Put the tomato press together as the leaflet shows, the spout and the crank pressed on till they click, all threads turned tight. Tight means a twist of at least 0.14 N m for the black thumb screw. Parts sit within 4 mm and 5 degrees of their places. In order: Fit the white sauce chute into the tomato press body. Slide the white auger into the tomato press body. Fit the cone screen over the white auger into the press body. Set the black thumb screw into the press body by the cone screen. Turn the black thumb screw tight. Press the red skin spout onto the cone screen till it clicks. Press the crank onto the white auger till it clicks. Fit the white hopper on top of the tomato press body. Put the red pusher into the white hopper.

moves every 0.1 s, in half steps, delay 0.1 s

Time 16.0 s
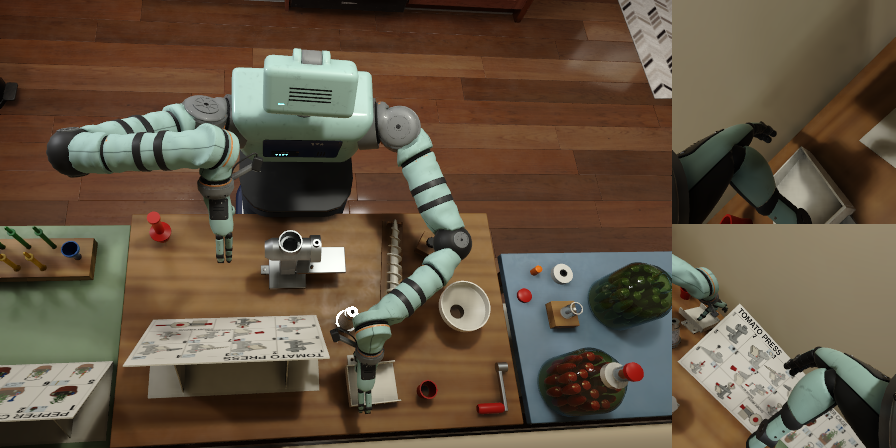C567 R480759339500600500506500400081t513490603i518589604m503590605e408738371 L559837277500600500489500599081t513527593i518395594m503395595e610792354

hold
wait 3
L500496503
L500494506
hold
hold
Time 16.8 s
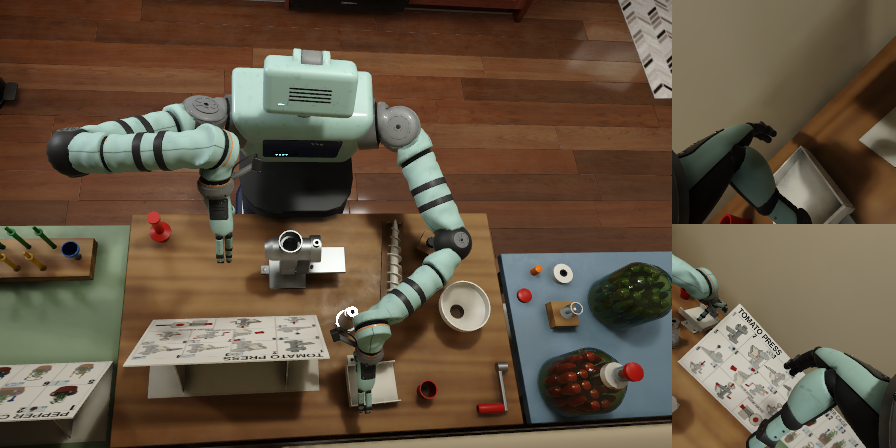C567 R480759339500600500506500400081t513490603i518589604m503590605e408738371 L559837278500600500489500599081t513527593i518395594m503395595e610792354

L501500501
L501518501499498501500
L501536501
L501542501
L501540501
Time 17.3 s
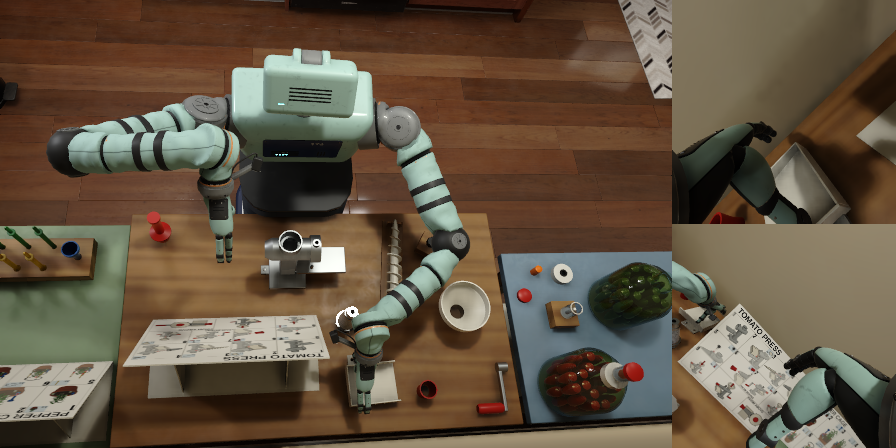C567 R480759339500600500506500400081t513490603i518589604m503590605e408738371 L560843277499600500488500599081t513527593i518395594m503395595e610795355

L500532503
L500522503
L500508503
hold
hold
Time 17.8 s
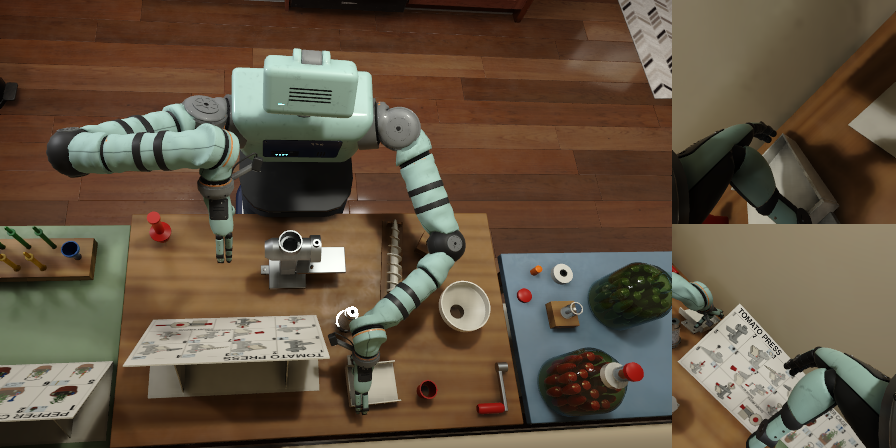C567 R480759339500600500506500400081t513490603i518589604m503590605e408737371 L560850277499600500488500599081t513527593i518395594m503395595e608799356

Lt500499501i500500501m500503502
Lt500496503i500503503m500505504
hold
Lt500496503i500505504m500505504
Li500505504m500505504
Li500506504m500505504
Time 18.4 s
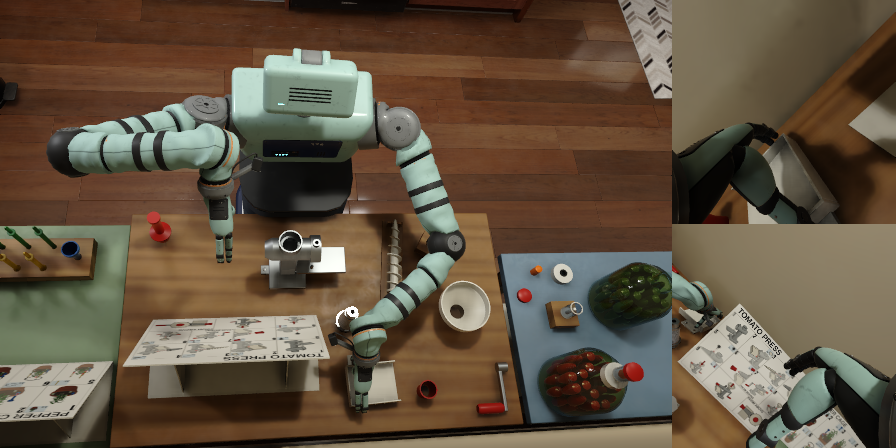C567 R480759339500600500506500400081t513490603i518589604m503590605e408738371 L560850277499600500488500599081t513522597i517400598m503401600e608799356

Lt500498501i500507504m500506503
Lt500497501i500508504m500507503
Lt500496502i500507504m500507503
Lt500497502i500506503
Lt500498501i500503501m500501500
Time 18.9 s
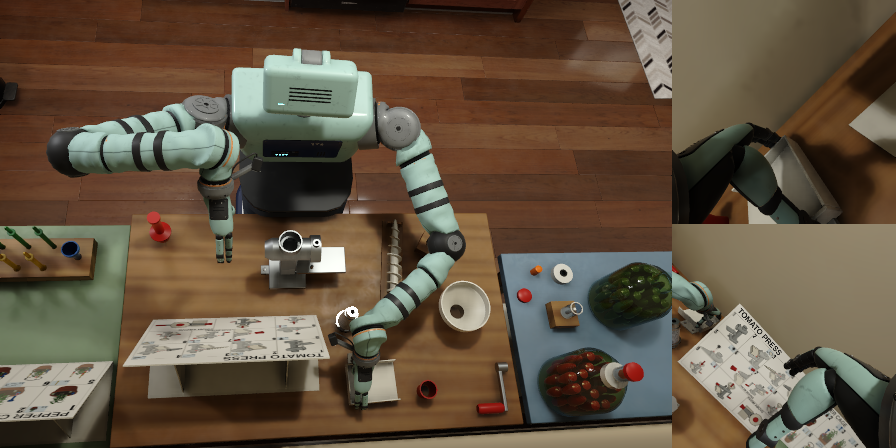C567 R480759339500600500506500400081t513490603i518589604m503590605e408738371 L560850277499600500488500599081t513519598i517407603m503408605e608799356

Lt500491503i500508502m500503500
Lt500483505i500513503m500506500
Lt500481506i500515504m500508501
Lm500509501
hold
Lm500508501
hold
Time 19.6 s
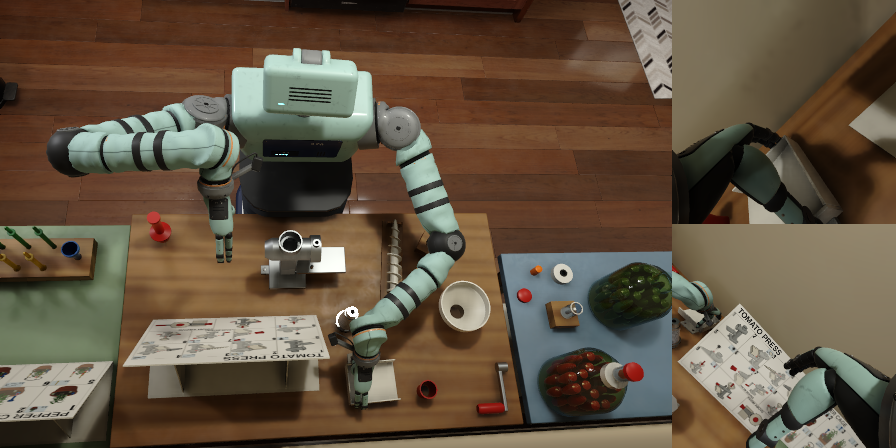C567 R480759339500600500506500400081t513490603i518589604m503590605e408738370 L560850278499600500488500599081t513517600i518408603m503409604e608799356

hold
L501482501
L507460504
L527440513e531466503
L545428524t499483504
L542416532
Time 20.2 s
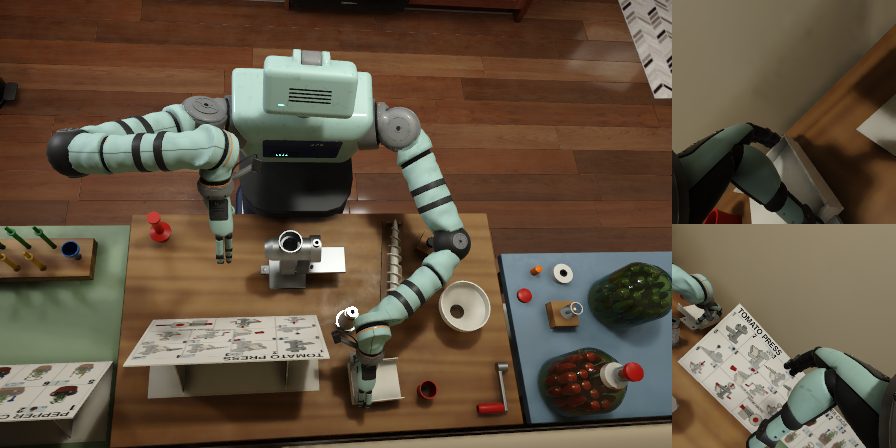C567 R480759339500600500506500400081t513490603i518589604m503590605e408738370 L564841279500600500488500599081t514517601i518408603m504409604e615792357

L528408537
L498412538
L471420533t498484503i500516503m500509501
L461442526
L461464520
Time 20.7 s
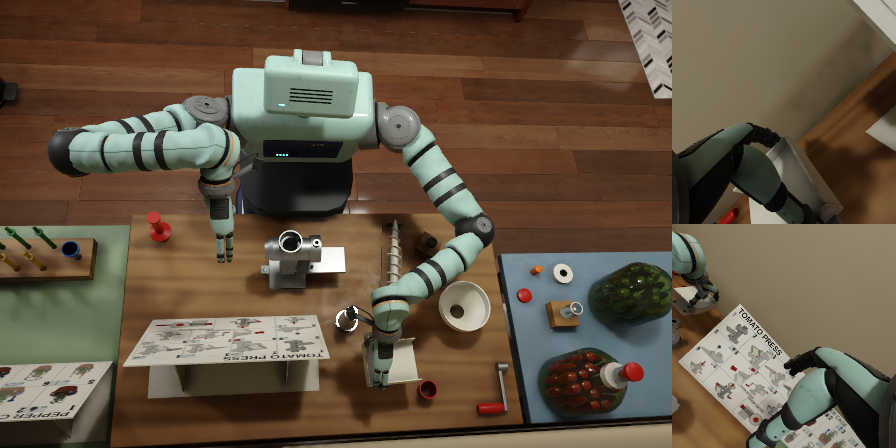C567 R481759339500600500506500400081t513490603i518589604m503590605e408738370 L565820287499600499488501599081t514516601i518408603m504408604e621783359

L476482512
L490494507
L496500504t497486503i499517505m500511502
L497500503
L497500503
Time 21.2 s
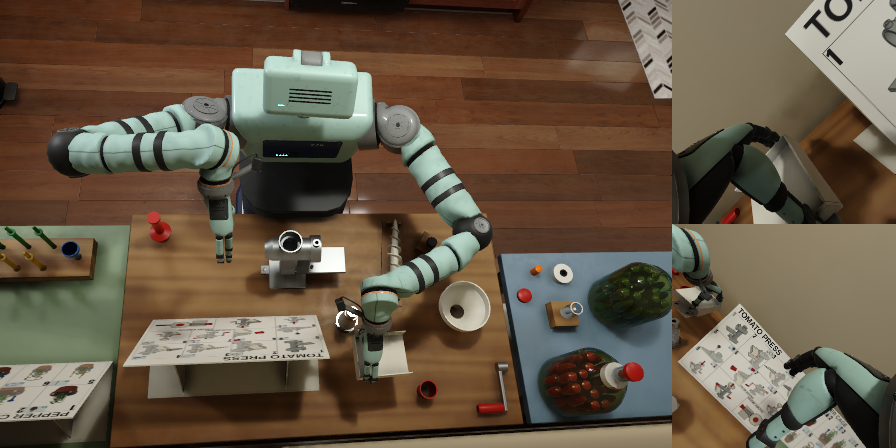C567 R481759339500600500506500400081t513490603i518589604m503590605e408738370 L560817290499600500488500599081t513516601i518408602m504408604e618780357

L496500504
hold
hold
hold
Lt499486503m500510501 B499503500
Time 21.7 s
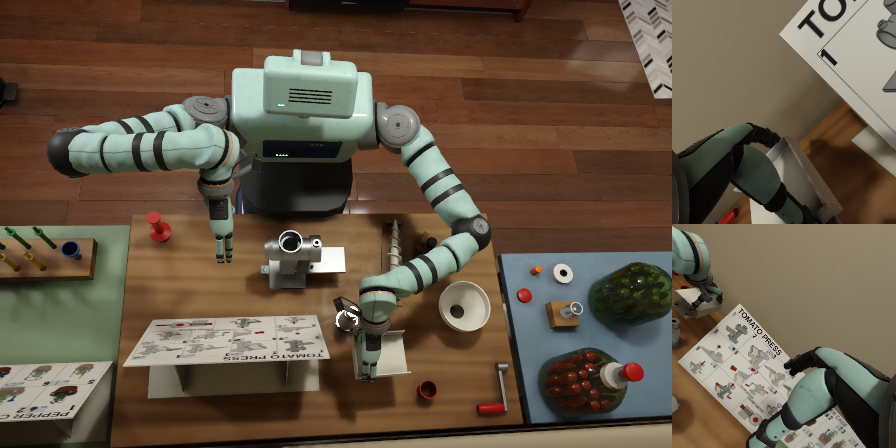C567 R481759339500600500506500400081t513490603i518589604m503590605e408738370 L559817290499600500488500599081t512516601i517408603m504408604e618781357

B496512502
B492524503
B489535505
B486545506
B483553507
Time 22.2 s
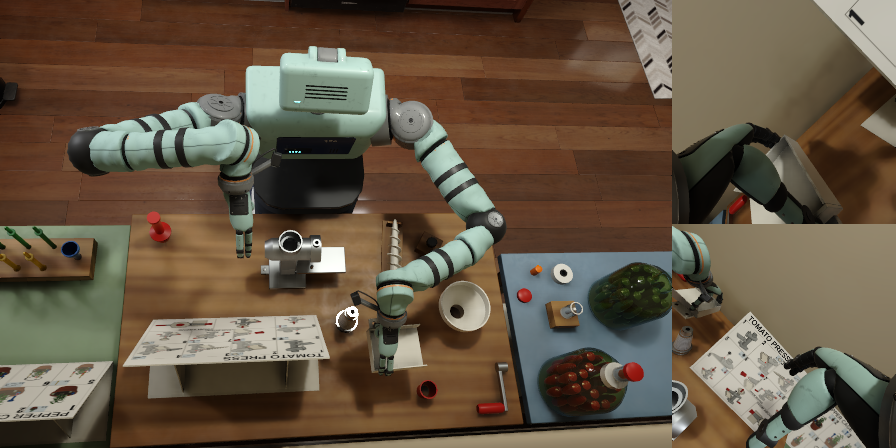C567 R493759343500600500507500400081t513490603i518589604m503590605e419737373 L572817295500600500487500599081t513516601i517408603m504408604e628781362

B481557507
B481558508
B482557508
Lt499487503i500517504 B483553507
B485546506
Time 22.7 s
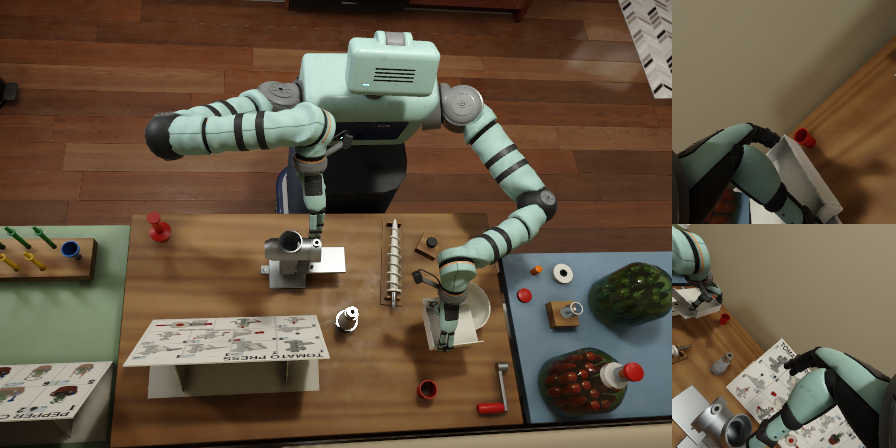C567 R530759356500600500510500401081t513490603i518589604m503590605e456738384 L611817310499600500484500599081t513516600i517408603m504408604e666781379

B488537505
B491527504
B495514502
hold
L490496498500500497500
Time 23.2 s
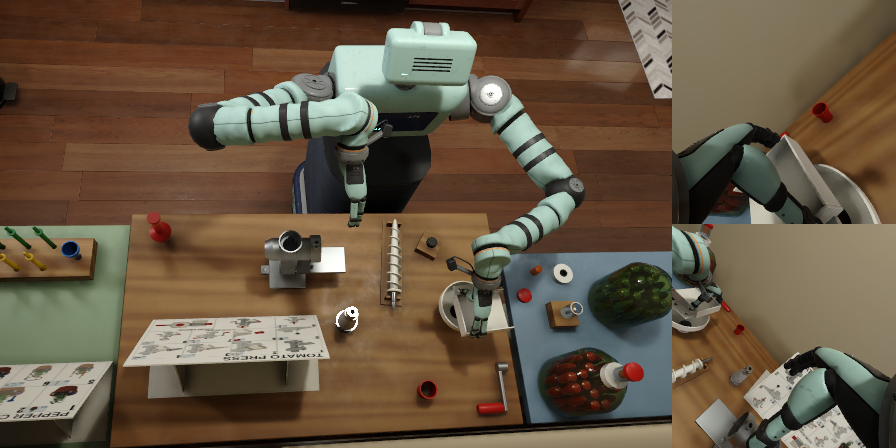C567 R544759361500600500511500401081t513490603i518589604m503590605e469738389 L625817317499600500483500598081t513517600i518409603m504409604e679781386

L494498500
hold
Lt499488503
hold
hold
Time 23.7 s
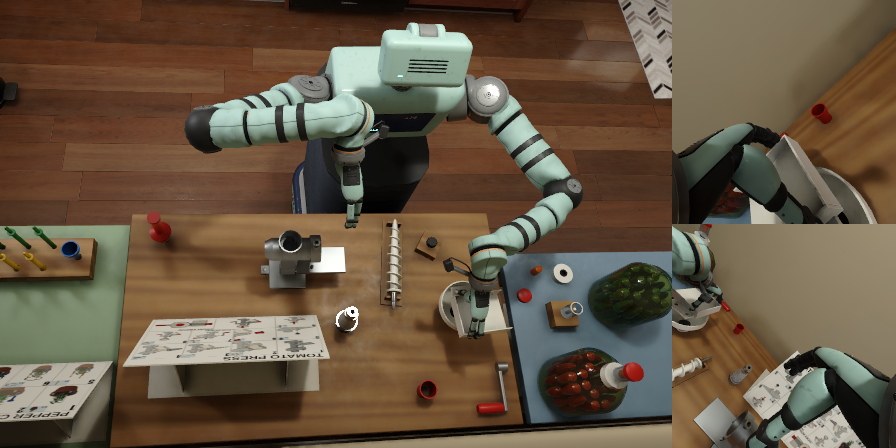C567 R543759361500600500511500401081t513490603i518589604m503590605e469738388 L624817316500600500483500598081t513517600i518409603m504409604e679781386

hold
L488498511500508500500
L477498522500516500500
L467498535500524500500
L455498543500530500500
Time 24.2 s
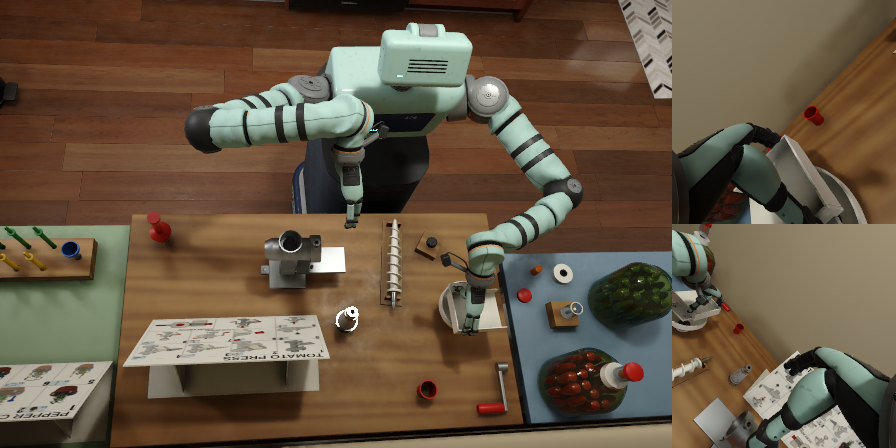C567 R543759361500600500511500401081t513490603i518589604m503590605e469738388 L620818319500600500491500600081t513517600i518409603m504409604e679781386

L448498547500534500500
L447500548500536500500
L447500548500536500500
L445500550500536500500
L445500550501538501500
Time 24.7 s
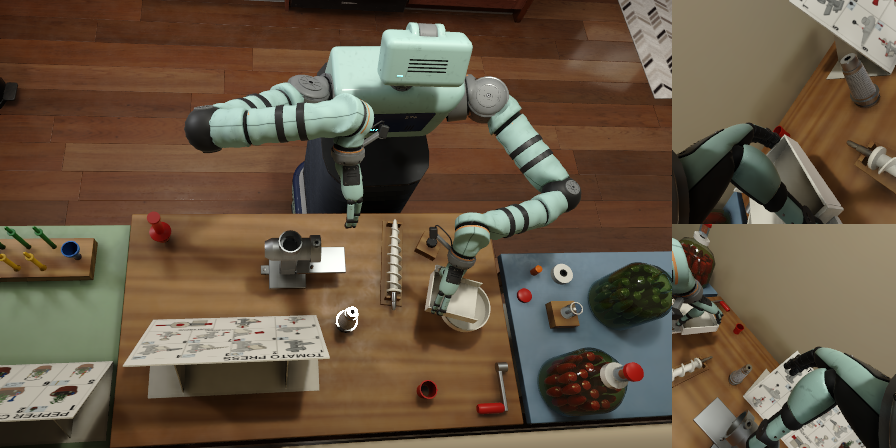C567 R543759361500600500511500401081t513490603i518589604m503590605e469738388 L606818332500600499524501597081t513517600i518409603m504409604e679783387

L447500548501538501500
L447500548500536500500
L444500548500536500500
L444500548500536500500
L445500547500536500500
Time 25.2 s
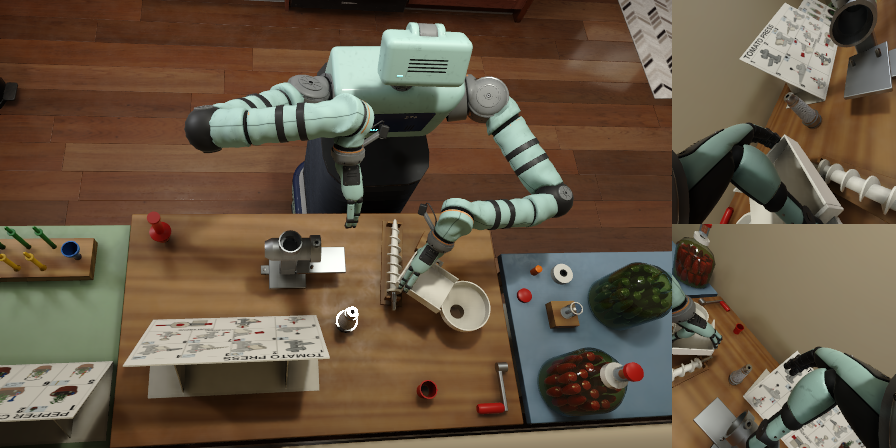C567 R543759361500600500511500401081t513490603i518589604m503590605e469738388 L590819345500600499557501582081t513517600i518409603m504409604e675786384

L445500547500538500500
L444500546501538501500
L444502546501536501500
L444500546500536500500
L443500544500536500500
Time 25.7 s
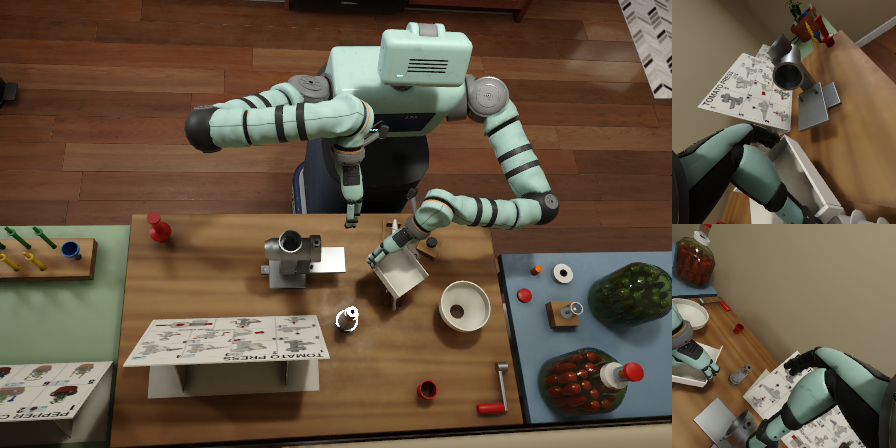C567 R543759361500600500511500401081t513490603i518589604m503590605e469738388 L574821357500600499582501557081t513517600i518409603m504409604e667790380

L441502543500536500500
L441502543500536500500
L443500541500536500500e446518488
L443500536500534500500
L447500529501530501500
